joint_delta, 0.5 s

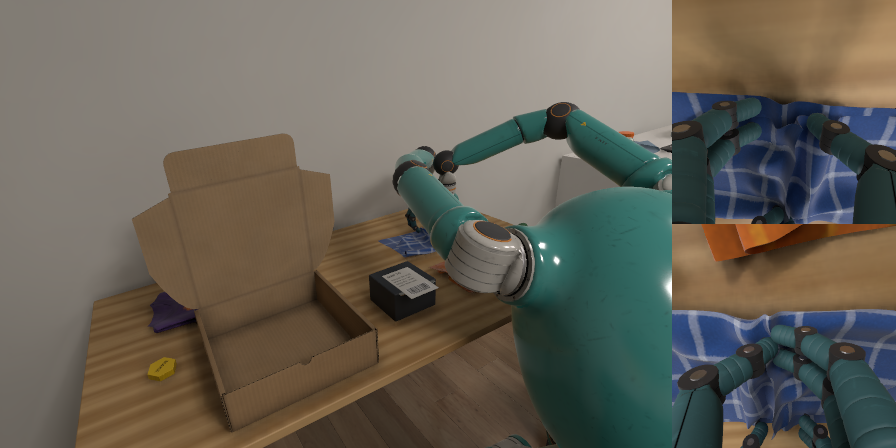R joints 148 33 -114 81 126 -67 -30, 536 27 833, 0 0 -100, -7 100 0, 0, tips 0 -13 144, 12 -2 144, -12 -3 145. L joints 131 28 -99 43 -67 84 -47, 661 28 825, 0 0 -100, 5 -100 0, 38, tips 0 28 145, 12 -27 147, -12 -27 147. Torso joints 323. Base. Camera -398 628 1362, 89 -25 -39, -30 -95 -9

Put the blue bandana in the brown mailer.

Rt500522488i500485491m500481489 L492494499492497494497501t500501500i500499500m500500500
